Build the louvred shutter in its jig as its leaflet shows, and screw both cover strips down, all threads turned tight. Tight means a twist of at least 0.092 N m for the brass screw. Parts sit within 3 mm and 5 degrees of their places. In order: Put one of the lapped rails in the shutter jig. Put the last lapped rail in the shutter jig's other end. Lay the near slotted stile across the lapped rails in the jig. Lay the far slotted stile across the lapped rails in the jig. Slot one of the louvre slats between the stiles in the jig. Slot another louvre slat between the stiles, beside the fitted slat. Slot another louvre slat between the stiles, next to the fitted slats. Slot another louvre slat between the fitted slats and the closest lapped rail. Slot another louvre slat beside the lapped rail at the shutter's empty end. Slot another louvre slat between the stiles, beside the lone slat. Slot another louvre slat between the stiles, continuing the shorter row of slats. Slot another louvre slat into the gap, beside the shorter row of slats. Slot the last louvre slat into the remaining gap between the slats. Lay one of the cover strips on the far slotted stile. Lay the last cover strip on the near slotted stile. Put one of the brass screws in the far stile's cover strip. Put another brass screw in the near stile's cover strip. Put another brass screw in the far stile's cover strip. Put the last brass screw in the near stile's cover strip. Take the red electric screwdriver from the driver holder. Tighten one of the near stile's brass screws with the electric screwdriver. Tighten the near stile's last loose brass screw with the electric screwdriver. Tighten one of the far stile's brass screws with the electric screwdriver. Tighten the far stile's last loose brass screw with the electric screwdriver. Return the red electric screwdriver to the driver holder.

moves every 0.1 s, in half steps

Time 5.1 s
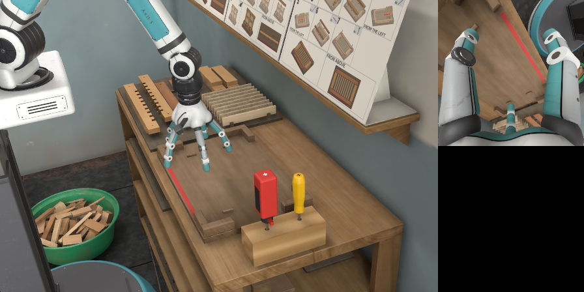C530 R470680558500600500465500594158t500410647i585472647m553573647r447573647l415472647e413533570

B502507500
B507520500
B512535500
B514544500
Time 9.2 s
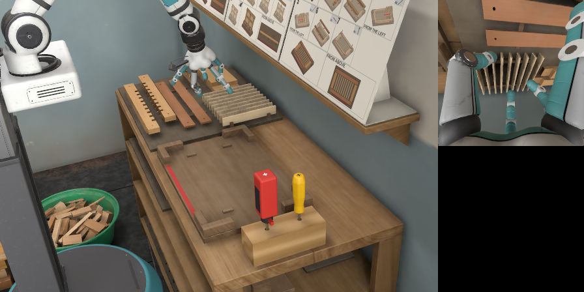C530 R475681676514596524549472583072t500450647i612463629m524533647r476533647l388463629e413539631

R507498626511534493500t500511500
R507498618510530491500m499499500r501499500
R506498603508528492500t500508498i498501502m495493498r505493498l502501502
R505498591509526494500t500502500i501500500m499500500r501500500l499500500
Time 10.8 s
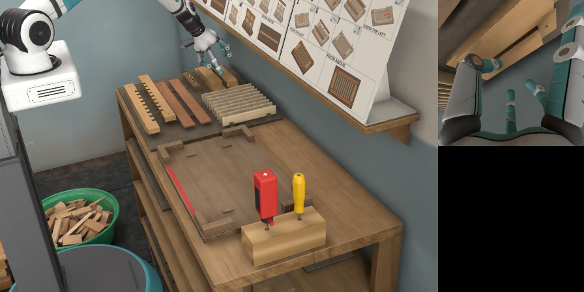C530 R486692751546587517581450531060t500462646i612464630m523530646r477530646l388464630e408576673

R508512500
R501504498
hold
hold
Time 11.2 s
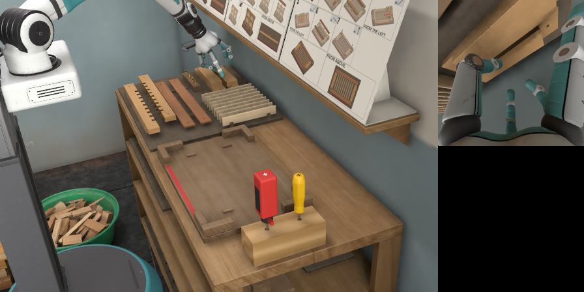C530 R487694751547587518581450531060t500462646i612464630m523530646r477530646l388464630e409579673

hold
hold
R499496496
R499494494
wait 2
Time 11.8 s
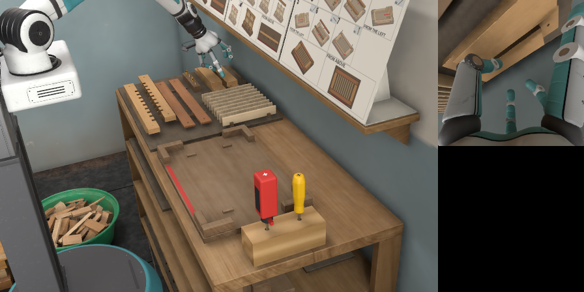C530 R487693751547587518581450531060t500462646i612464630m523530646r477530646l388464630e409578673

hold
R502502500
R506508501
R513518501
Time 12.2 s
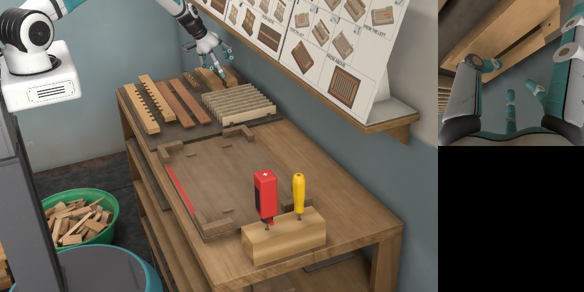C530 R488695751546587518581450531060t500462646i612464630m523530646r477530646l388464630e409579673

R513522501
R508518500500500498500
R502510500
hold
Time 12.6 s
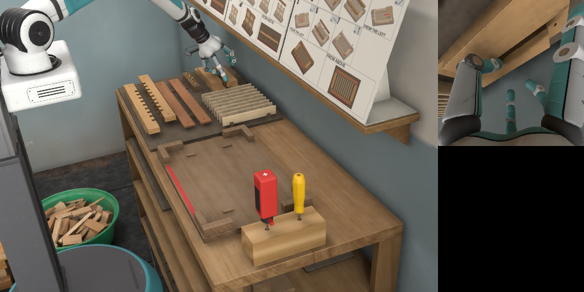C530 R490699752547586518581450531059t500463646i612464630m523530646r477530646l388464630e410584674

hold
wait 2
R501498498t500499500
R506498499
R511498502
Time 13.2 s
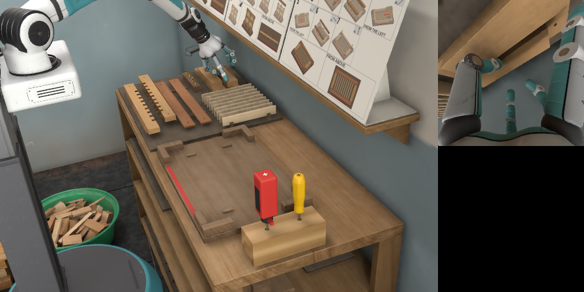C530 R490699752547587518581450531060t500462646i612464630m523530646r477530646l388464630e411585674

R518498506t500499501
R524498507
R519498504
R511496502
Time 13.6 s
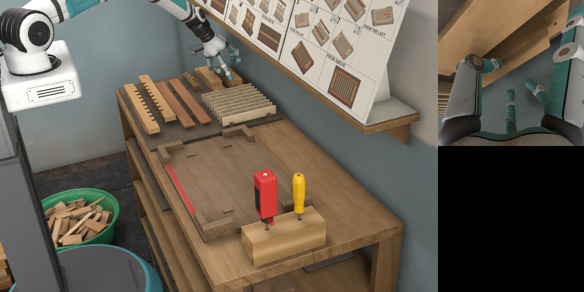C530 R494698753547587518581450531060t500462647i612464630m523530646r477530646l388464630e412589674

R495488497
R484480493
R482478494
R486482493
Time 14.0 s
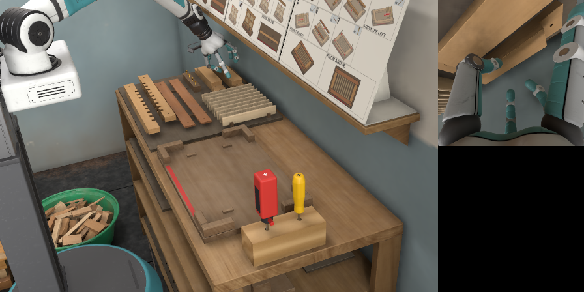C530 R492695753547586518581450531060t500461647i612464630m523530646r477530646l388464630e411585673

R493488496
R497494497t500501499
hold
hold
R479498497496502509500
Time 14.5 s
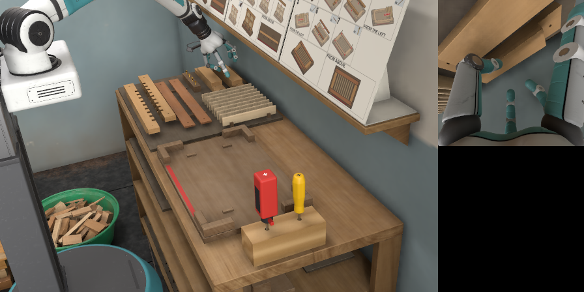C530 R492695753547586518581450531060t500462646i612464630m523530646r477530646l388464630e411583673

R454498496492502520500
R421498498488502536500
R403504498484502545500
R426514501488500536500
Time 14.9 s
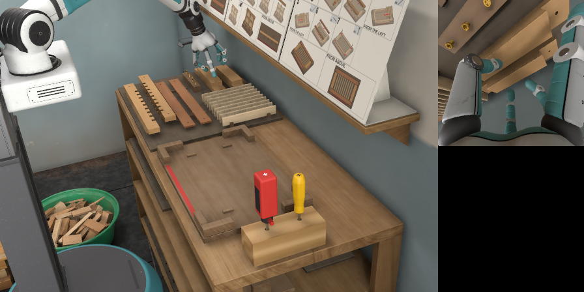C530 R477696752527596509590472533060t500462646i612464630m523530646r477530646l388464630e409583675

R466524502494500520500
R491520498498500509500
hold
hold
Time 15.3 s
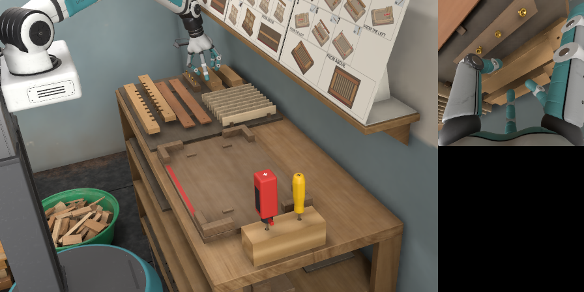C530 R472700752518598506592481534060t500462646i612464630m523530646r477530646l388464630e409588675

hold
hold
R502506500
R504518499
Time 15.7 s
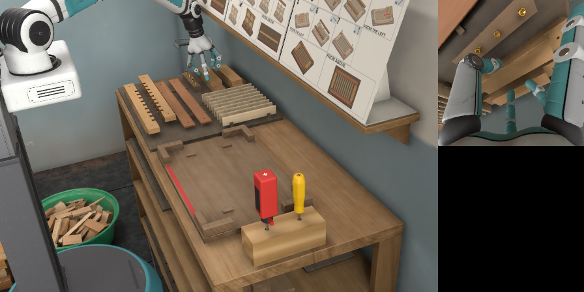C530 R473701753518598507592481534060t500462646i612464630m523530646r477530646l388464630e409588676

R506532501
R509540502
R504532501
R501518498
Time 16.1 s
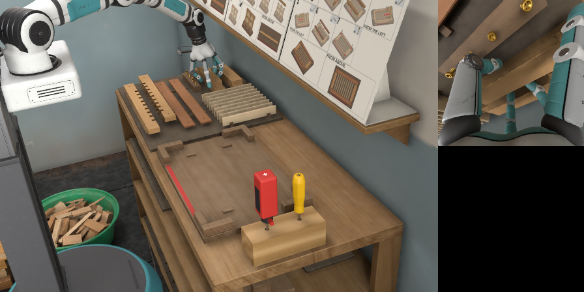C530 R474708753518598506592481534060t500462646i612464630m523530646r477530646l388464630e410597676

hold
hold
hold
R498498499t500502500m498498500r502498500
Rt500506500m496495500r504495500
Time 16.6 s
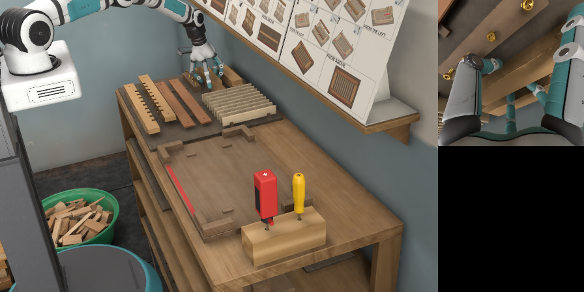C530 R474709753518598507592481534059t500463646i612464630m523530646r477530646l388464630e410598676

Rt500509500m494493500r506493500
Rt500503499i501500499m498498499r502498499l499500499
Rt500511495i499500501m494492496r506491496l501500501
Rt500521488i496501503m489484490r511483490l504501503
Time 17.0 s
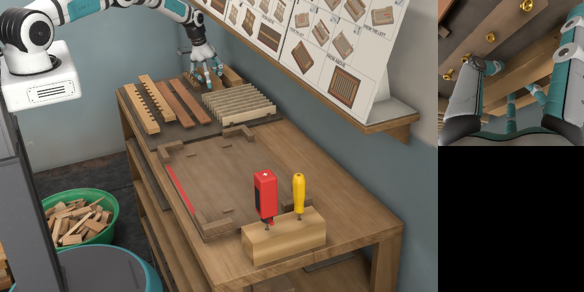C530 R474709753518598506592481534049t500468646i611464631m519526646r481526646l389464631e410598676

Rt500527485i494502505m486479488r514479488l506502505
Ri493502506l507502506
R497488497t500527485i494502505m490480490l506502505
R495478495i494502505m491481491r509480490l506502505
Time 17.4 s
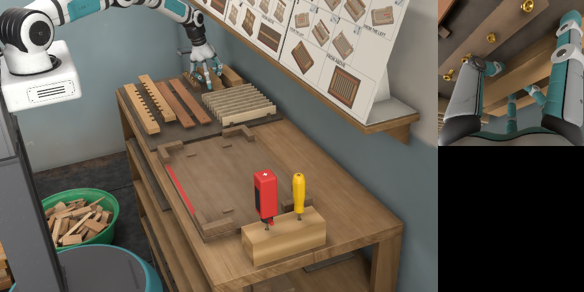C530 R474709753518598506592481534043t500469645i604466637m515524644r485524644l396466637e410597676

R489456490m492480491r508480490
R482434484500502500500
R486428458500508500500
R496444421499514502500m493479490r507479490
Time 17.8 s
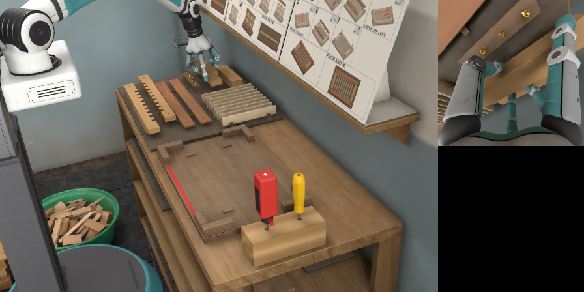C530 R471698749518598506593481532043t500469645i602466639m515524645r485524644l399466639e409582674

R510466391499520502500
R517484377499524502500
R520492372499526502500m494479490r506478490
R520494372500526500500
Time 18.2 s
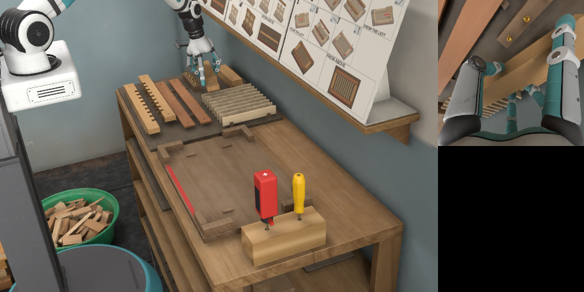C530 R474694725518598503597482516043t500469645i602466639m515524645r485524645l399466639e412565664

R518492373500526500500
R518492373499526502500m495478490r505478490
R520492372499526502500
R520494372498526500500
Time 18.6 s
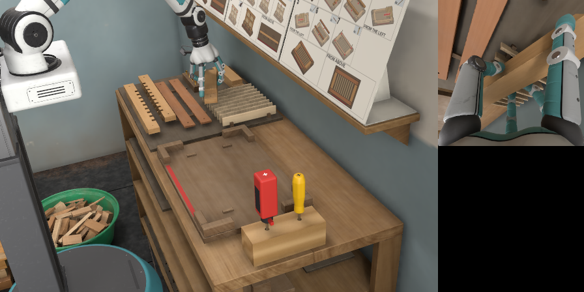C530 R479693698517599500598483497043t500469645i602466639m515524645r485524645l399466639e415556653

R520494372498526500500t500528485m496478490r504478490
R520494374500526502500
R520494374500526502500
R520494372498526500500t500529484m497478490r503477490
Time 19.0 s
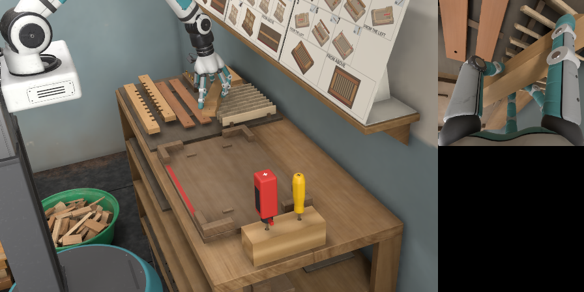C530 R483692671516599497596484478043t500469645i601466639m516524645r485524645l399466639e419550641

R520492372498526500500
R520494372500526502500
R520494372500526502500
R518494373498526500500t500529483m498478490r502477490
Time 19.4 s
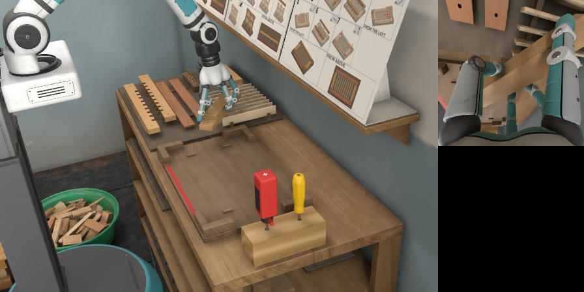C530 R487691644514599494591485460043t500469645i601466639m516524645r484524645l399466639e423547627

R520494374498526500500
R520494374500526500500
R520494372500526500500m499478490r501477490
R520492372500526500500
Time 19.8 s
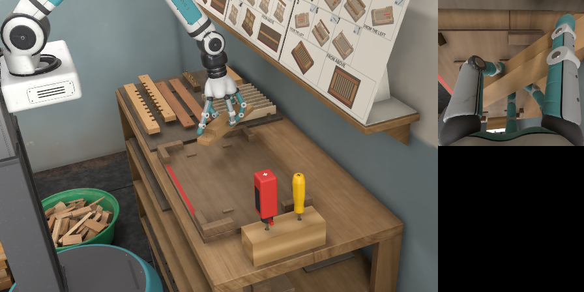C530 R492691617512599492581486444043t500469645i601466639m516524645r484524645l399466639e425546614

R520492374500524500500
R520494374500524502500m500478491r500477491
R520494374499526502500
R518494375498526500500
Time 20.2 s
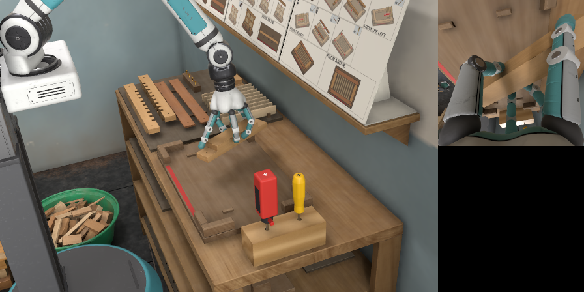C530 R496690590509599491570487430043t500469645i601466639m516524645r484524645l399466639e428548600

R518494375500526500500
R518494375500526500500m501477491r499477490
R520494374500526500500
R520494374500526500500
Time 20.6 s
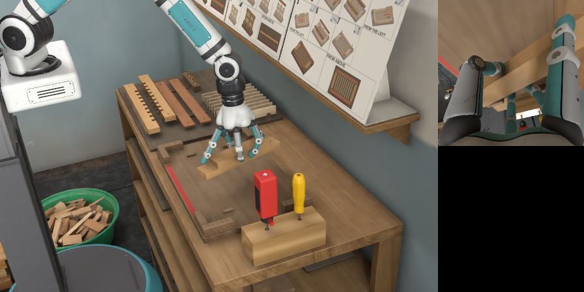C530 R501689563507599490555488417043t500469645i601466639m516524645r484524645l399466639e429552587

R518494375500526500500
R519496377500526500500t500529484m502477491r498477491
R516510392500522500500
R511534415498516500500
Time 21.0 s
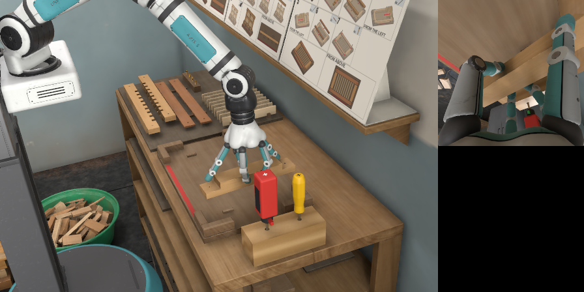C530 R505690538504599490539489409043t500469645i601466639m516524645r484524645l399466639e431561574

R506544447498510499500r497476491
R503536479
R499520496500502498500m503477491
hold
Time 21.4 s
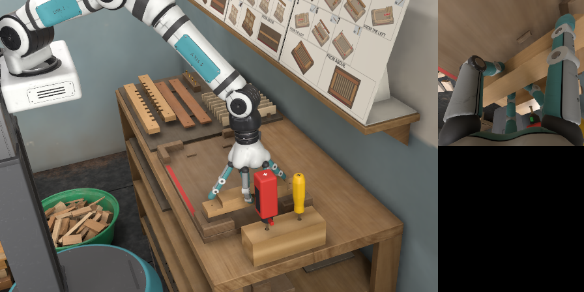C530 R506698530504599489534488407043t500469645i601466639m516523645r484524645l399466639e433570570

hold
R499496502m504477492r496476491
hold
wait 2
R497496505m505477491r495476491
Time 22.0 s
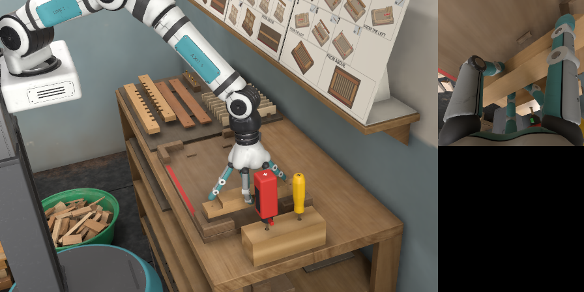C530 R506699530504599489534488407043t500469645i601466639m517523645r484524645l399466639e433570570

hold
hold
hold
R498500500498500499500
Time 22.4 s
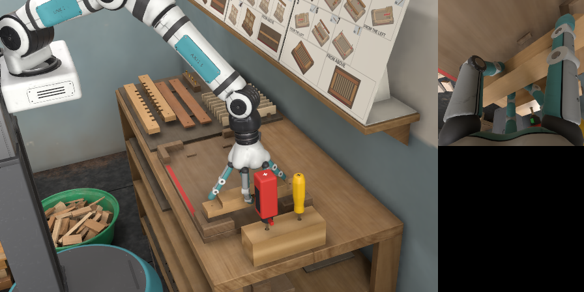C530 R506699531504599489534488407043t500469645i601466639m517523645r483523645l399466639e433570570

R498506499m506477492r494476491
R498508499
R498508499500502498500
R498516500
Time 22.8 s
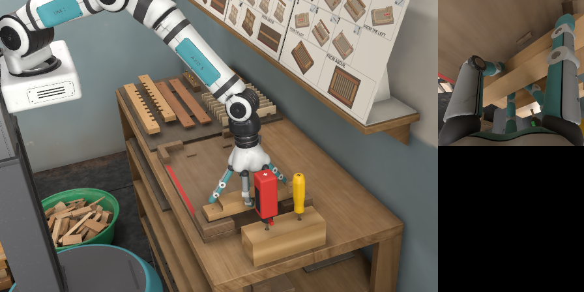C530 R506701530505599488533487407043t500468645i601466639m517523645r483523645l399466639e434571570

R497524503
R499524502m507477491r493476491
R498518500
R496514501
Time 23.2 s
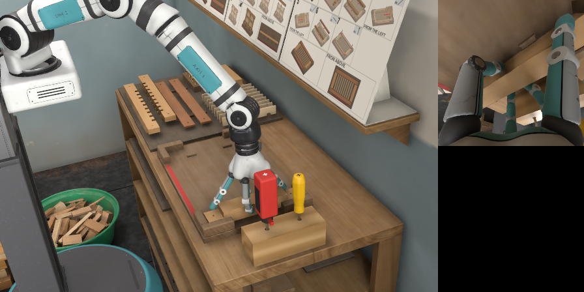C530 R506707530505599488533487407044t500468645i601466639m517523645r483523645l399466639e435575569

R496508501
R499500502
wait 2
R498500500t500516493i500501500m499490497r500489496l500501500
Rt500499500i500499500m500499500r500499500l499500500
Ri499500500m501500500r499500500
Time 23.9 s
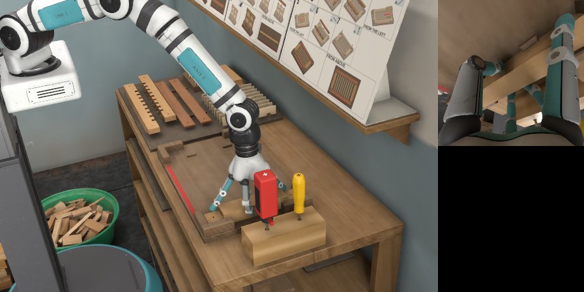C530 R506707530505599488534487407045t500467646i601465639m516524645r484525645l399466639e435575569

Rm502500500r499500500
Rt500500499i500501500m502500500r499500500
Ri502501499m502500500r498500500l501500501
Rt500496500m504503500r496503500
Rt500496500m504503499l501500501
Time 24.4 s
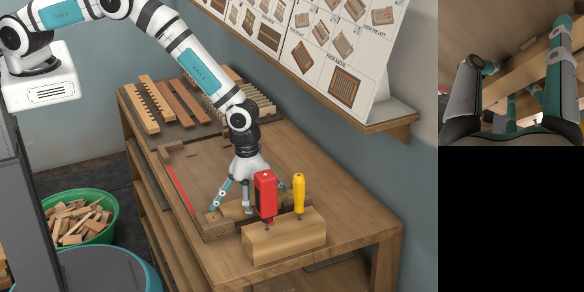C530 R506708531506599488534487407050t500465645i600465639m519526646r482526646l399465639e435576569

R498498500i502501499
Rt500500501i502501499m501501500r499501500
R498490500t500502500l500501500
R498478500m499499500r501500500
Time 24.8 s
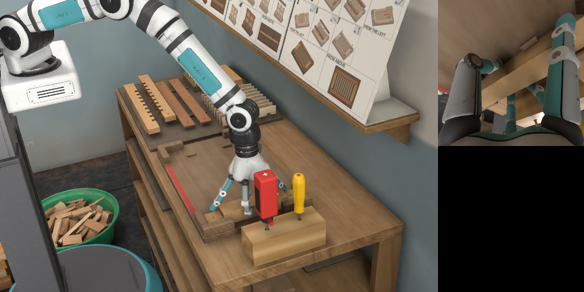C530 R506707530505599488533487407056t500463646i602466638m521529645r479528646l400465639e435575569

R496460511500498500500i500501500
R494440526498494500500i499500501
R491440558498488499500t500499500i501499499m501501500r499501500l495499497
R487462593498482499500t500498501i506498495m502503501r498502501
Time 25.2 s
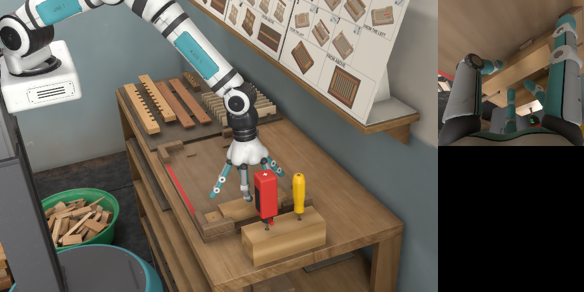C530 R505697536506599487538486408055t500464645i602466639m521528645r480529646l402467641e432565573

R484484619496476499500i508498494l490497492
R484492627496474499500t500498501i508498493r498502501l494499495
R482492627495474497500i506498495m501502501l493498494
R482492627495474497500t500499500i504499496l493498494
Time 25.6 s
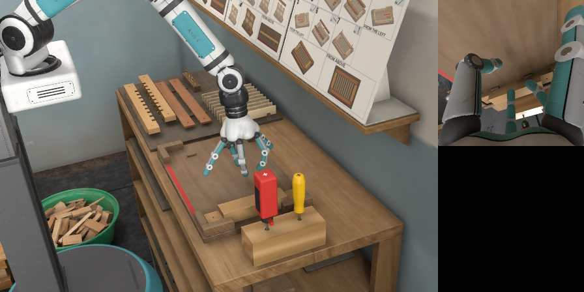C530 R502695562510598485553482417060t500462646i610464632m523531646r478531647l394465634e431556587

R482492627497474497500r499501500
R482492625498474499500i501500499
R482492625498474499500l498500498
R484492627497474497500i502499498
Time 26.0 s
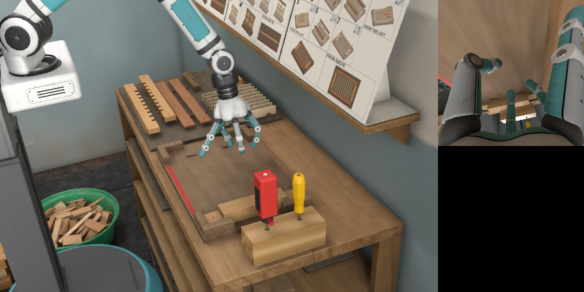C530 R499694589515598484568478430062t500461646i610464632m523531647r477532647l388463630e429550601

R484494625497474497500i504499496
R484494625497474497500
R482494625499474496500
R484492625499474496500
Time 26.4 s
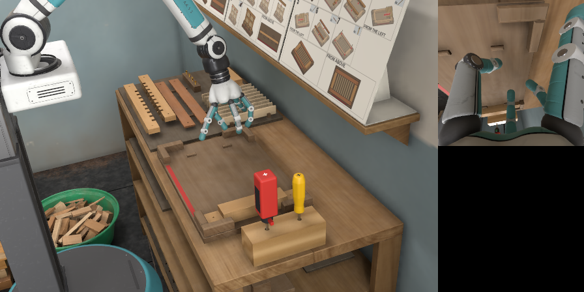C530 R496692616521597485579474445062t500461646i610464632m523531647r477532647l387464629e426547616

R483492623499474496500
R483494623499474496500
R483494623499474496500
R484494625499474494500
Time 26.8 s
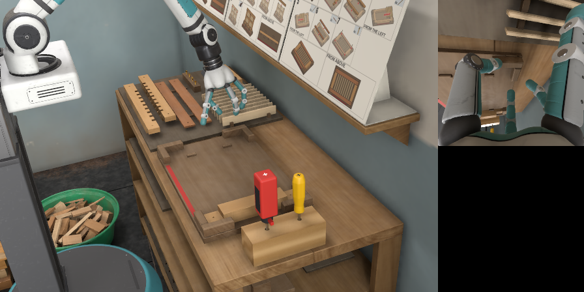C530 R493691643526596488587471461062t500461646i610464631m523531647r477532647l387464629e423547629

R484492625499474494500
R483492623499474496500
R483492621501474496500
R483494623501474496500
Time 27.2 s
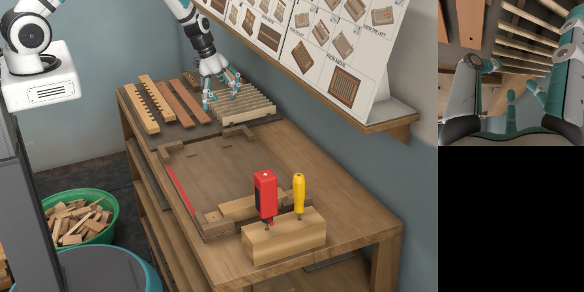C530 R490690670532595492592467479062t500461646i610464631m523531647r477532647l387464629e418549642

R483494623501474496500
R483492623501474496500
R483492621501474494500
R485492622501474494500
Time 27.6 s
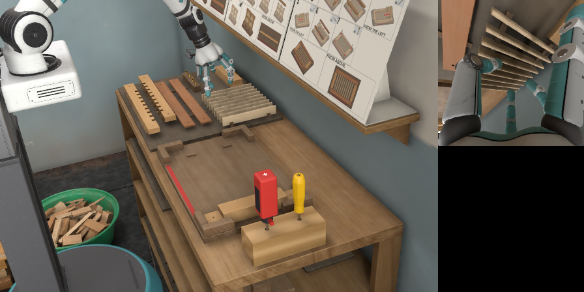C530 R487689697536593498593464497062t500461646i610464631m523531647r477532647l387464629e414554653

R485492622501472496500
R485492622501472496500
R483492621503474495500
R483492621503474495500
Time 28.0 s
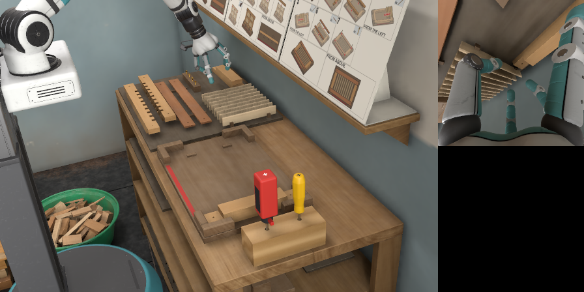C530 R484688724539592506591461515062t500461646i610464631m523531647r477532647l387464629e410561663

R487494620503474493500
R491502619503474493500
R501518602503480495500
R517540574501486498500
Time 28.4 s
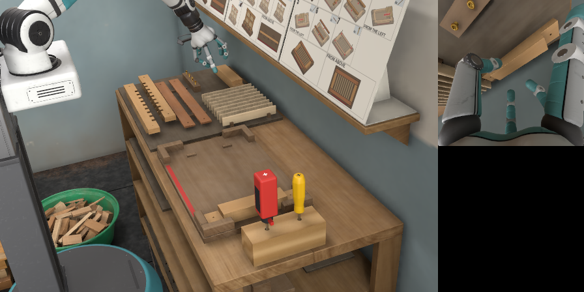C530 R482689749540591513585458530062t500461646i610464631m523532647r477532647l387464629e408574672

R524548542502492500500
R523540517
R513520503
R505506497
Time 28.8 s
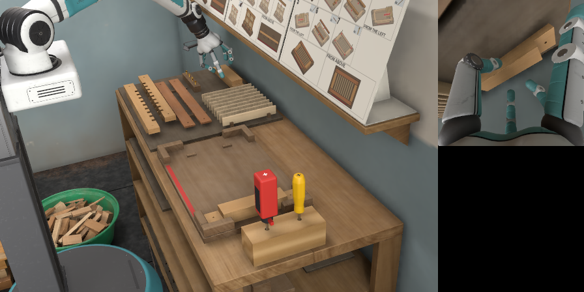C530 R487698756540591515584458533062t500461646i610464631m523532647r477532647l387464629e410588675

hold
hold
hold
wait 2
R499496494
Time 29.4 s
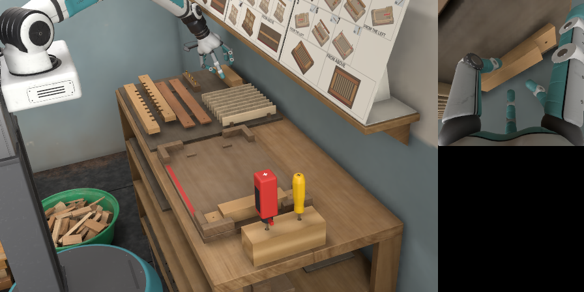C530 R487698756540590515584457533062t500461646i610464631m523532647r477532647l387464629e410588675

hold
hold
hold
R503498487
